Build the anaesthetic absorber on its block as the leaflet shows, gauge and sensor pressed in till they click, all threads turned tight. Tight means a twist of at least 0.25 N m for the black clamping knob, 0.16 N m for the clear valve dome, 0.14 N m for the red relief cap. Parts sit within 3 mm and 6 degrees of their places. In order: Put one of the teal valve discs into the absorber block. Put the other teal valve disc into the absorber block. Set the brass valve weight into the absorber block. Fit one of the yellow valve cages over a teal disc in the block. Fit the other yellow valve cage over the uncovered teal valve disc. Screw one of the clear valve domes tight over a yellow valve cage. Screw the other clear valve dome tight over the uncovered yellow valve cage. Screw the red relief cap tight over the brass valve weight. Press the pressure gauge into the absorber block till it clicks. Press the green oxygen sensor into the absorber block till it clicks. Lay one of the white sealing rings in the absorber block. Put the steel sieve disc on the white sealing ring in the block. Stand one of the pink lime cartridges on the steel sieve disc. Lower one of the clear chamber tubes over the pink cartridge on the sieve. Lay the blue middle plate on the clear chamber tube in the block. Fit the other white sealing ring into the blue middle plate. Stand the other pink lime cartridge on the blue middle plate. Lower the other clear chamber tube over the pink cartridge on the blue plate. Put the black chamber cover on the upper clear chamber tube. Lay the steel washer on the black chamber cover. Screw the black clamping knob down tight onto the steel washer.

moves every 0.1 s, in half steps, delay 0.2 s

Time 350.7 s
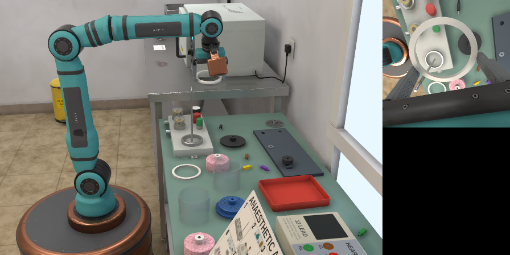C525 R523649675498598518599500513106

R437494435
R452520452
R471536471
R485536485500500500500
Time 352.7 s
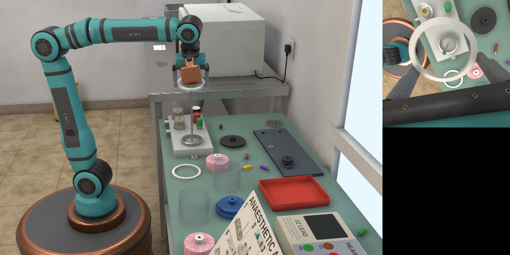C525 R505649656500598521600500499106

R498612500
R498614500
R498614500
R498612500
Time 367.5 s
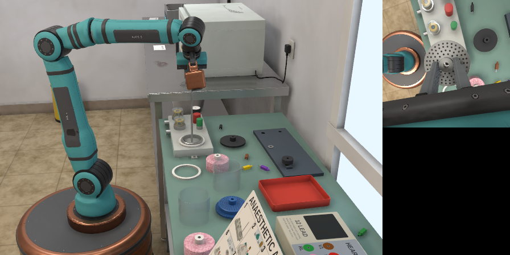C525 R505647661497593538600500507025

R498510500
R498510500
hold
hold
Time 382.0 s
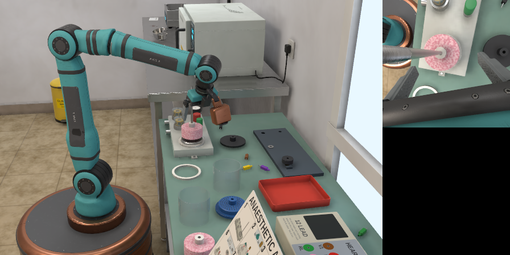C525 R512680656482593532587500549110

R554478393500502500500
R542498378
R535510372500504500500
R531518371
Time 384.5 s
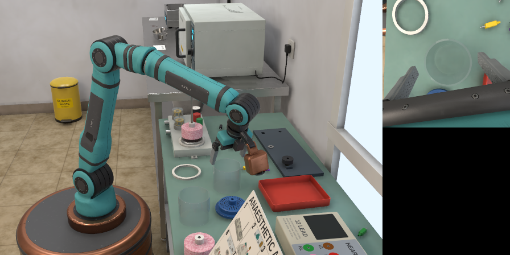C525 R537692589483593533589500546110

R499544502
R497546501
R497540501
R497530501
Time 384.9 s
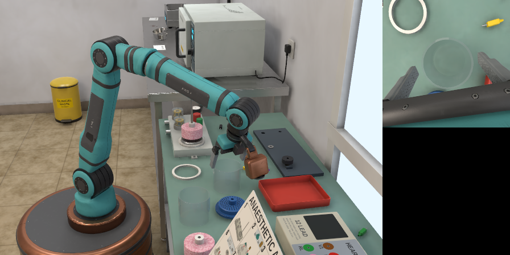C525 R537696589483593533589500546110

R499516502
hold
hold
hold
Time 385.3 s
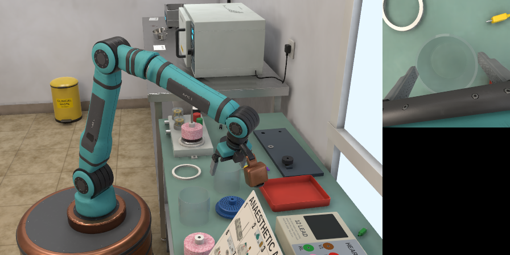C525 R537703589483593533589500546110

R499496502500500500487
hold
hold
hold
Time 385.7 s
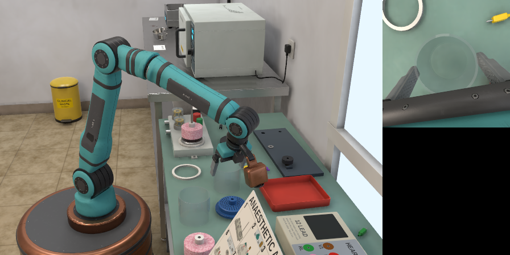C525 R537704589483593533589500546099

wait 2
R497476503
R495450507
R489418519
R483398534500502500500
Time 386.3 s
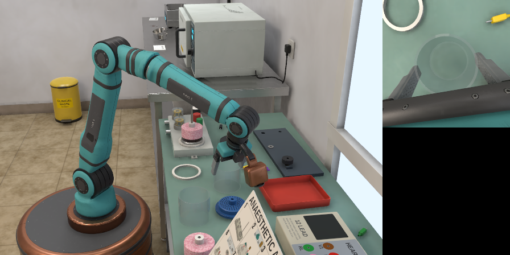C525 R537703589483593534589500546100

R474388554
R469388567500504500500
R465392576500504500500
R462396579500506500500
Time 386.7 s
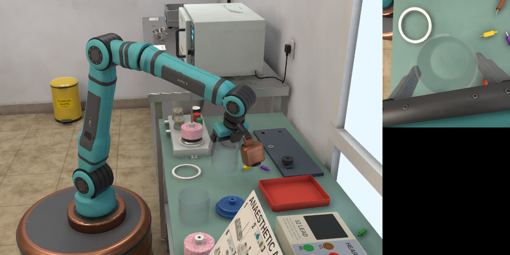C525 R534685595483593534589500545100

R462396582500506500500
R460398583500506500500
R461398582500506500500
R462398584500506500500
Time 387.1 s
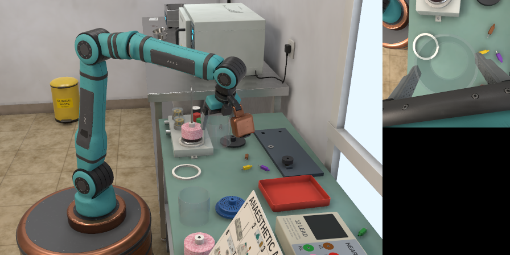C525 R528669607484593534591500542100

R460398583500506500500
R459402585502506501500
R459404585502506501500
R459406590502506501500
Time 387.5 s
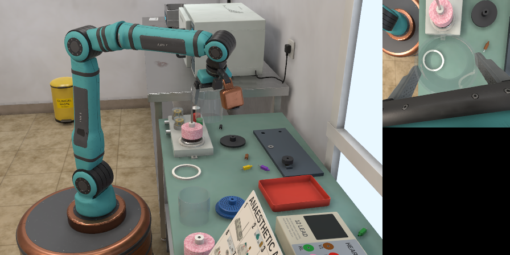C525 R521649624486593534592500538100

R459412594500506500500
R456418597501506498500
R456432602
R457448602502502501500
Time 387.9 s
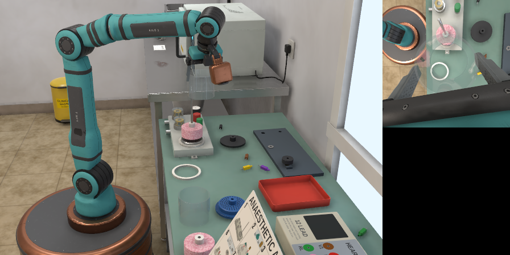C525 R514633640487593534594500535100

R463478591502502501500
R470510575
R482548549
R490578526
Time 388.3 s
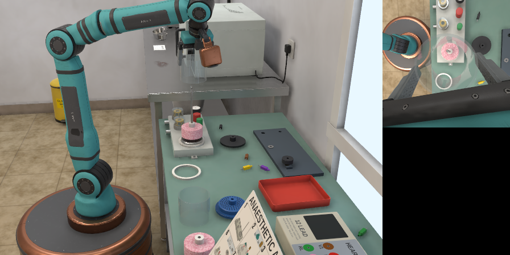C525 R507625657488593535594500533100

R495596509
R497604503
R496604499
R498606499
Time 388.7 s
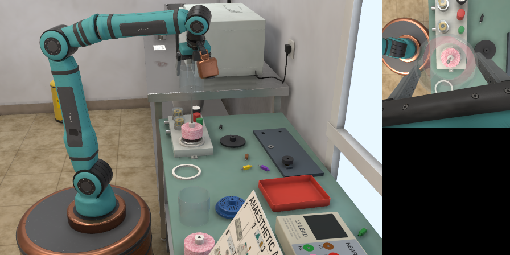C525 R505639662488593535594500533100

R498606499
R498604499
R498596499
R498584499
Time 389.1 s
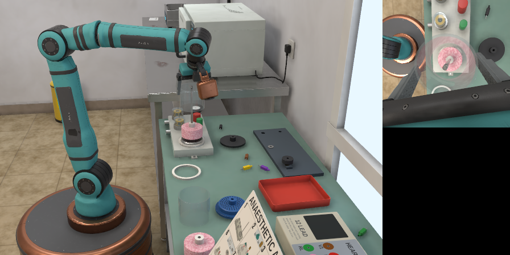C525 R505659662488593536594500533100

R498564499
R498546499
R498524499
hold
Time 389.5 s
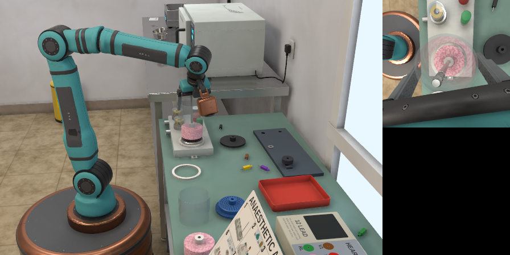C525 R505674662488593536594500533100

R498500499
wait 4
R498498499
hold
hold
R498514499
R498530499
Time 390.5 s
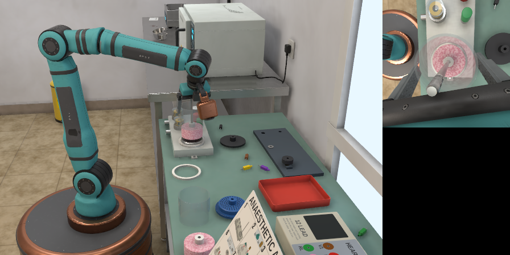C525 R505676662488593535594500533100

R498546499
R498550501
R498552501
R498548499
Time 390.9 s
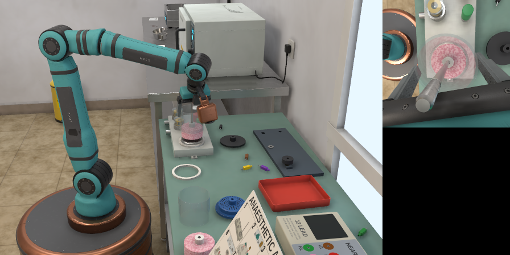C525 R505680661488593535594500533100

R498540499
R498530499
R498518501
R498510499
